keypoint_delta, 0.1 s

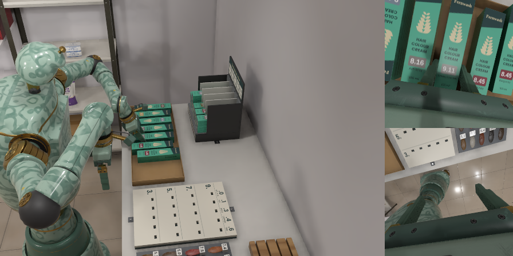R -254 834 894, 0 100 0, 13 0 -99, 110. L -216 1127 1443, 42 90 6, 14 0 -99, 44. Base. Camera 1140, 1 60 80, 100 -1 0

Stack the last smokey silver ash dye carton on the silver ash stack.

R500500500 L500481501499501510501501490 B500500500
